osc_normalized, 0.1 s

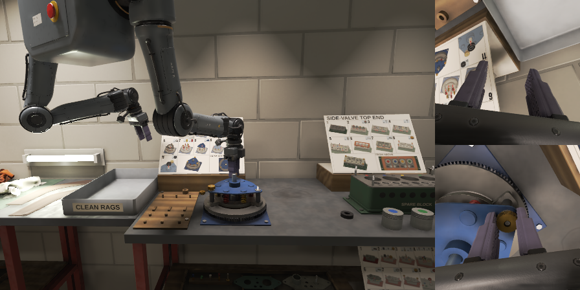R 471 -236 113, 0 0 -100, 100 4 0, 26. L 366 198 259, 32 -5 -95, 14 99 0, 52. Base. Camera -397 -722 419, 82 54 -18, 55 -84 -2

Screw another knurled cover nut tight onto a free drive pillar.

[0.000, -0.006, -0.001, 0.000, 0.000, -0.318, 1.00, 0.000, 0.000, 0.000, 0.000, 0.000, 0.000, -0.12, 0.000, 0.000, 0.000]
